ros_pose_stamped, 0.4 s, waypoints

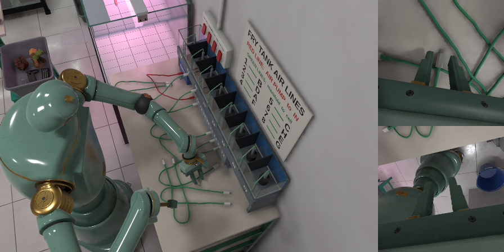R 356 -243 255, -7 26 -96, 24 -93 -27, 26. L 561 -61 39, 23 -38 -90, -85 -53 1, 26. Base. Camera 463 -591 1351, 5 52 -85, 100 -7 2
right_pose: {position: {x: 0.3562, y: -0.2429, z: 0.2551}, orientation: {x: -0.983, y: -0.124, z: 0.020, w: 0.133}}
right_gripper: {position: 0.0264}
left_pose: {position: {x: 0.5611, y: -0.0605, z: 0.0392}, orientation: {x: 0.852, y: -0.472, z: 0.196, w: 0.112}}
left_gripper: {position: 0.0263}
base: {forward: 0.0000, left: 0.0000, turn_left: 0.000}

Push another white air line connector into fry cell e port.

right_pose: {position: {x: 0.3561, y: -0.2427, z: 0.2553}, orientation: {x: -0.983, y: -0.124, z: 0.020, w: 0.133}}
left_pose: {position: {x: 0.5591, y: -0.0607, z: 0.0181}, orientation: {x: 0.852, y: -0.473, z: 0.195, w: 0.112}}
base: {forward: -0.0003, left: 0.0000, turn_left: 0.000}
